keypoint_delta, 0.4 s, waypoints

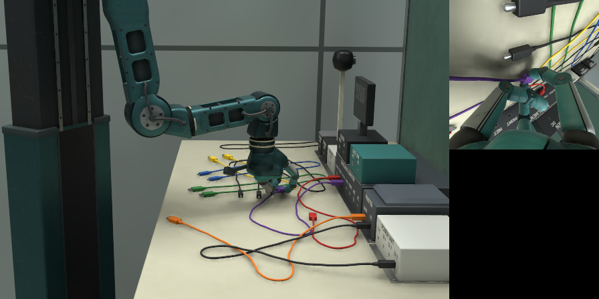R 139 462 1523, 35 76 54, 41 -65 65, 27, tips 0 29 106, 16 9 151, -16 9 151. Base. Camera 480, 0 23 97, 100 -1 0

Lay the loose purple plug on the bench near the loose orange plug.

R454471457495491516479511499t500500500i485491491m515491491 B500500500
